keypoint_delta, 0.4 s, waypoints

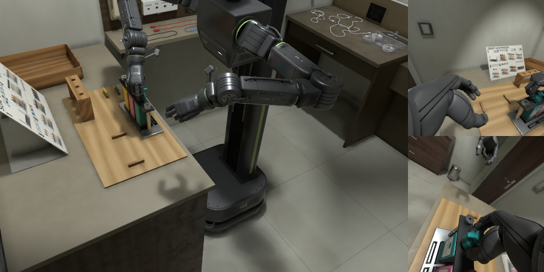R -206 733 1048, -1 100 0, 7 0 -100, 25, tips 12 19 104, 21 57 105, 6 56 105, -8 36 47, -18 35 43. L -56 638 836, -34 76 56, 85 0 52, 36, tips 12 -15 104, 20 -63 106, 5 -63 106, -9 -34 56, -18 -33 50. Base. Camera 1698, 3 66 75, 100 -4 0

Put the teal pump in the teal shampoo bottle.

R500502500508499486493499516t502523493i498488496m499489496r500500500l500500500 L500500500t500501501m500499500l500500500 B500500500
